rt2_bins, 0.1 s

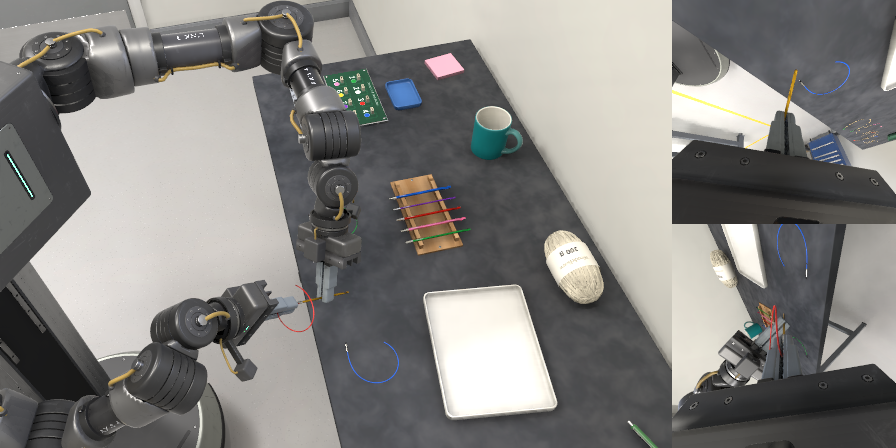R 513 166 150, 35 74 -57, -42 -42 -80, 2. L 544 240 103, 14 -49 -86, 93 -22 28, 2. Camera 857 -299 1081, -29 55 -78, 90 44 -3

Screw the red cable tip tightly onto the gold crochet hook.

0 127 124 130 127 123 131 190 128 128 128 128 128 128 254
